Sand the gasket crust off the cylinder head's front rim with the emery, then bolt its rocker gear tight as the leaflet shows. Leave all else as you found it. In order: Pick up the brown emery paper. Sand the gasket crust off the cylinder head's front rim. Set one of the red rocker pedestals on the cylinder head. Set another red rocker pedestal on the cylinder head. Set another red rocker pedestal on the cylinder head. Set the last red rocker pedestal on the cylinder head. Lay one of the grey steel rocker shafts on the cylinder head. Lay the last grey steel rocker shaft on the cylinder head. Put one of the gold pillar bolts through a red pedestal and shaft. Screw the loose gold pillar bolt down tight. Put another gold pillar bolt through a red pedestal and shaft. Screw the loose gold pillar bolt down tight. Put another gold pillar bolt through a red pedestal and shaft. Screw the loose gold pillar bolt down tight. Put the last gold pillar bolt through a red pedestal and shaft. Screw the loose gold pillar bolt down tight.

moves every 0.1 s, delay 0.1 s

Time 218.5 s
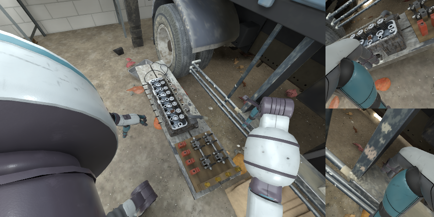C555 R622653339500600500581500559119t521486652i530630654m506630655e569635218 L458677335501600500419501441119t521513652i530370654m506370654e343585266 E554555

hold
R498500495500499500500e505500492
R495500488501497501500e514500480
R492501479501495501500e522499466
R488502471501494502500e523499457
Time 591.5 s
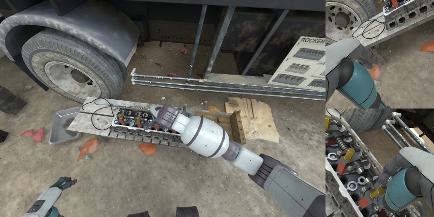C554 R490665345500600500469500595000t518545653i528575655m509556587e600629266 L390671251500600501508501400119t521513652i530370654m506370654e390579116 E494555

Rt509510497i498490497
Rt505500500i499499500
Rt503497500i499502500
Rt502496499i500503499
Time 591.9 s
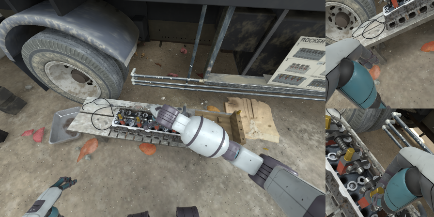C554 R490665345500600500469500595002t525543653i524576655m509556587e600629266 L390671251500600501508501400119t521513652i530370654m506370654e390579116 E494555

Rt497497499i503502499
Rt490500499i508500499
Rt485505500i513496500
Rt486508500i512493500
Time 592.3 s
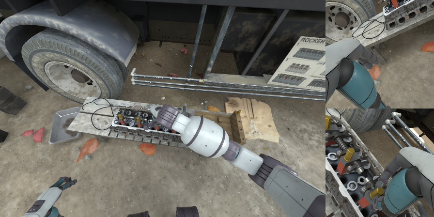C554 R490665345500600500469500595006t520541652i529578654m509556587e600629266 L390671251500600501508501400119t521513652i530370654m506370654e390579116 E494555

Rt493508500i506492500
Rt501509499i499491499
Rt507510499i495490498
Rt509506500i495492498
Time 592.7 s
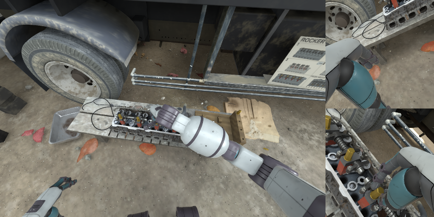C554 R490665345500600500469500595000t511550652i537570654m509556587e600629266 L390671251500600501508501400119t521513652i530370654m506370654e390579116 E494555

Ri496493498
Rt509505499i496494498
Rt510505498i496494497
Rt511505498i495493497
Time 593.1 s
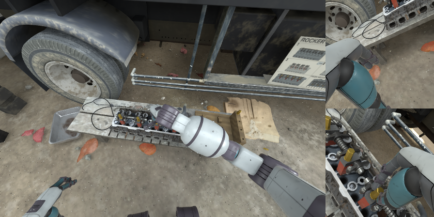C554 R490665345500600500469500595000t513549653i534571655m509556587e600629266 L390671251500600501508501400119t521513652i530370654m506370654e390579116 E494555

Rt511506497i494493496
Rt511507497i494492496
Rt511508497i495491497
Rt510510497i497490497
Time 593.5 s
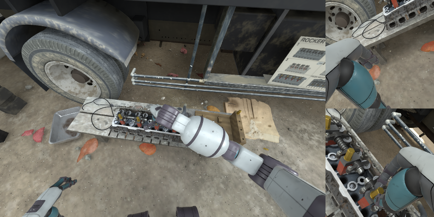C554 R490665345500600500469500595000t519545653i527575654m509556587e600629266 L390671251500600501508501400119t521513652i530370654m506370654e390579116 E494555

Rt506501500i498499500
Rt504498499i499501499
Rt502496499i499503499
Rt499497499i500502499
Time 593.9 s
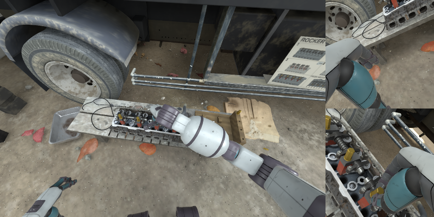C554 R490665345500600500469500595003t525543653i524577654m509556587e600629266 L390671251500600501508501400119t521513652i530370654m506370654e390579116 E494555

Rt493499500i506501500
R500500500t487503500i512497500
Rt485507500i514493500
Rt490508500i509492500
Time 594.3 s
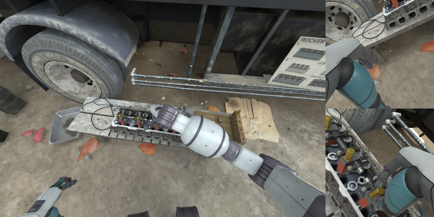C554 R490665345500600500469500595004t517542652i533577654m509556587e600629266 L390671251500600501508501400119t521513652i530370654m506370654e390579116 E494555

Rt498509500i502492499
Rt505509499i496491498
Rt508509498i494490497
Rt508505499i495493498
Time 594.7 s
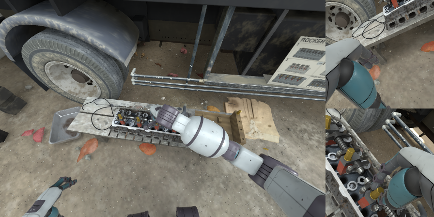C554 R490665345500600500469500595000t511550652i537570654m509556587e600629266 L390671251500600501508501400119t521513652i530370654m506370654e390579116 E494555

Rt509505499i496494498
Ri496494497
Rt510505498i495494497
Rt511506498i494493497
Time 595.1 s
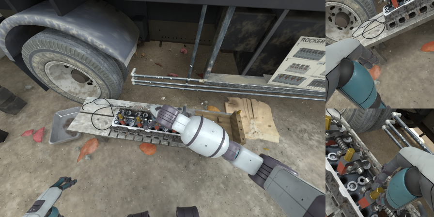C554 R490665345500600500469500595000t513549653i534572654m509556587e600629266 L390671251500600501508501400119t521513652i530370654m506370654e390579116 E494555

Rt512506497i494492497
Rt511508497i494491497
Rt510509497
Rt508511497
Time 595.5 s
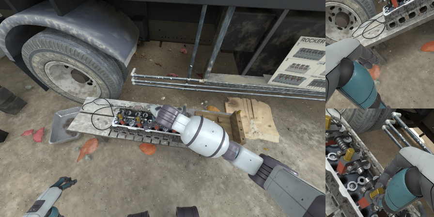C554 R490665345500600500469500595001t521544653i526575655m509556587e600629266 L390671251500600501508501400119t521513652i530370654m506370654e390579116 E494555

Rt504500499i499500499
Rt503497499i499503499
Rt501496499
Rt496498500i504502500
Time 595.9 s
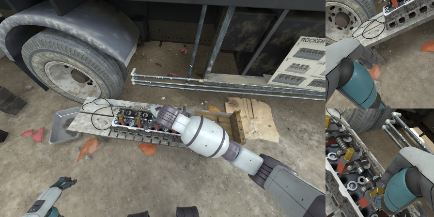C554 R490665345500600500469500595004t525542652i524578654m509556587e600629266 L390671251500600501508501400119t521513652i530370654m506370654e390579116 E494555

Rt489501500i510499500
Rt485506500i514495500
Rt487508500i512493500
Rt495508499i505492499
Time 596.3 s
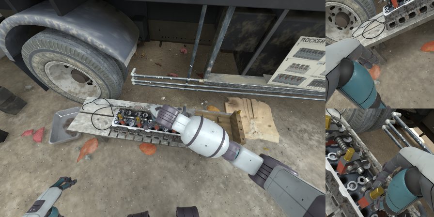C554 R490665345500600500469500595002t513544652i535576654m509556587e600629266 L390671251500600501508501400119t521513652i530370654m506370654e390579116 E494555

Rt503509499i498491498
Rt508510499i494490498
Rt509506500i495493498
hold
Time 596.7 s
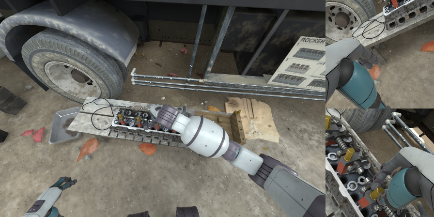C554 R490665345500600500469500595000t511550652i536570654m509556587e600629266 L390671251500600501508501400119t521513652i530370654m506370654e390579116 E494555

Rt509505498i496494497
Rt510505498i495494497
Rt511505498i494493497
Rt511506498i494493497
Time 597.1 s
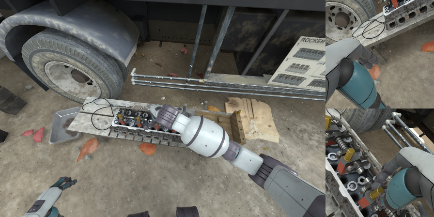C554 R490665345500600500469500595000t514548652i533573654m509556587e600629266 L390671251500600501508501400119t521513652i530370654m506370654e390579116 E494555

Rt511507497i494492497
Rt511509497i495491497
hold
Rt505501499i498499499
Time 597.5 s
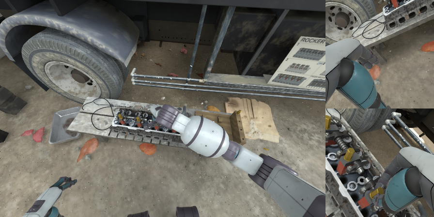C554 R490665345500600500469500595001t522544653i525575655m509556587e600629266 L390671251500600501508501400119t521513652i530370654m506370654e390579116 E494555

Rt504498499i500502499
Rt503496499i500503499
Rt499497500i502502500
R500500500t491499500i507500500
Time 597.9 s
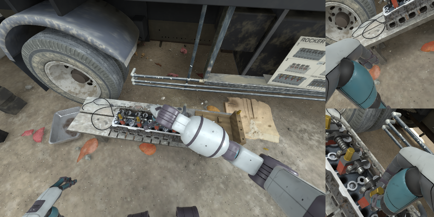C554 R490665345500600500469500595005t526542652i524578654m509556587e600629266 L390671251500600501508501400119t521513652i530370654m506370654e390579116 E494555

Rt485504500i512496500
Rt485508500i513493500
Rt492508500i508492500
Rt500509499i500491499
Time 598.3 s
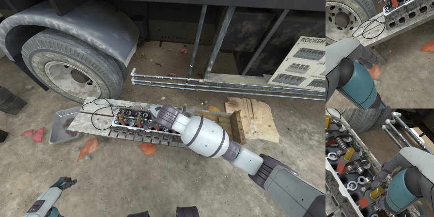C554 R490665345500600500469500595000t511545653i537574654m509556587e600629266 L390671251500600501508501400119t521513652i530370654m506370654e390579116 E494555

Rt507510499i496490498
Rt508509498i494490497
Rt508505500i495493498
Rt509505499
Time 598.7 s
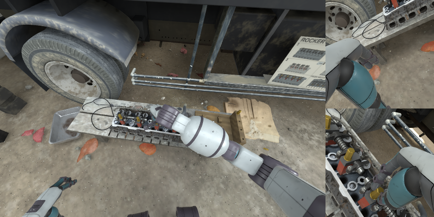C554 R490665345500600500469500595000t512551652i536570655m509556587e600629266 L390671251500600501508501400119t521513652i530370654m506370654e390579116 E494555

Rt510505499i496494497
Rt510505498i495493497
Rt511506497i494493496
Rt511507497i494492496
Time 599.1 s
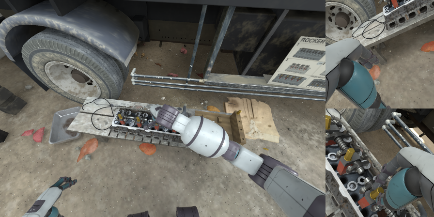C554 R490665345500600500469500595000t515547653i532573655m509556587e600629266 L390671251500600501508501400119t521513652i530370654m506370654e390579116 E494555

Rt511508497i495491496
Rt510509497
hold
Rt504499499i498500499
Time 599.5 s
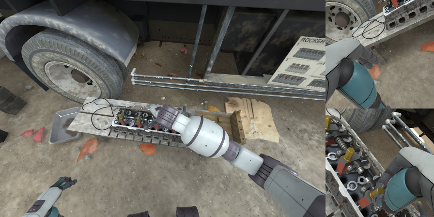C554 R490665345500600500469500595001t522544653i525575654m509556587e600629266 L390671251500600501508501400119t521513652i530370654m506370654e390579116 E494555

Rt503496499i498503499
Rt501496499
Rt495498500i505502500
Rt488502500i511498500
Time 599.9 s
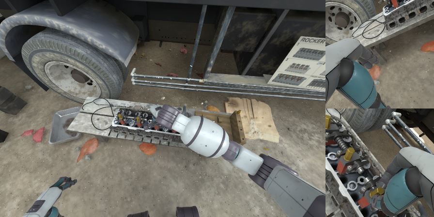C554 R490665345500600500469500595006t525541652i524578653m509556587e600629266 L390671251500600501508501400119t521513652i530370654m506370654e390579116 E494555

Rt485507500i514494500
Rt489508500i511492500
Rt496509500i503492500
Rt504509499i497491498
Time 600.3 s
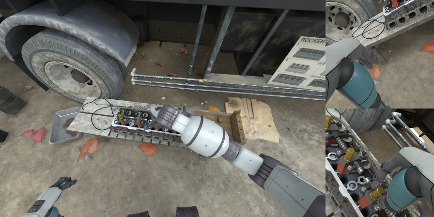C554 R490665345500600500469500595000t510547652i539572654m509556587e600629266 L390671251500600501508501400119t521513652i530370654m506370654e390579116 E494555

Rt508510499i494490498
Rt508505499i495493498
Rt509505499
Rt509505499i496494497
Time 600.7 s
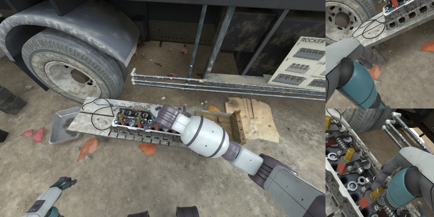C554 R490665345500600500469500595000t512550653i535571655m509556587e600629266 L390671251500600501508501400119t521513652i530370654m506370654e390579116 E494555

Rt510505498i495493497
Rt511505498i495493497
Rt512506497i494492496
Rt512507497i495492496
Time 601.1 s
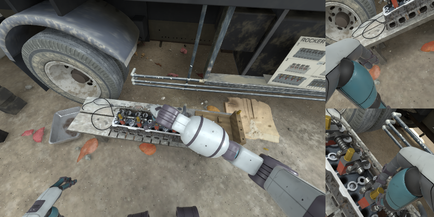C554 R490665345500600500469500595000t515547653i531573655m509556587e600629266 L390671251500600501508501400119t521513652i530370654m506370654e390579116 E494555

Rt511509497i495491497
hold
Rt506500500i498499500
Rt504497499i499502499
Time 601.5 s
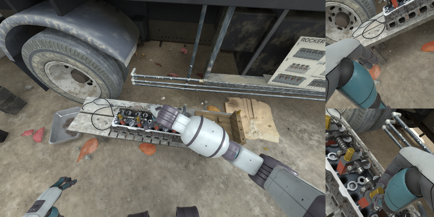C554 R490665345500600500469500595001t522544653i524576655m509556587e600629266 L390671251500600501508501400119t521513652i530370654m506370654e390579116 E494555

Rt503496499i499503499
Rt497497499i502502499
Rt490500500i508499500
Rt485505500i513495500
